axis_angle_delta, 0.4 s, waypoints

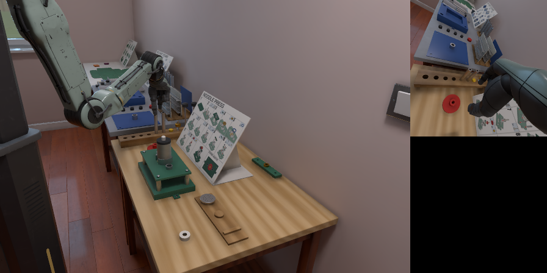R 616 -39 971, -1 0 -100, 97 23 -1, 41, tips 19 15 149, 19 97 150, 8 53 89, -13 49 80. Base. Camera -500 -677 1397, 86 31 -40, 35 -94 3

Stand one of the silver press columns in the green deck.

position: 9.8 6.5 -2.5; rotation: 0.25 -0.97 -0.06 0.7; gripper: 4.1; thumb: 0.0 -0.1 0.0; index: 0.0 0.0 0.0; middle: 0.0 0.0 0.0; ring: -0.1 0.0 -0.1
base: 0.0 0.0 0.0
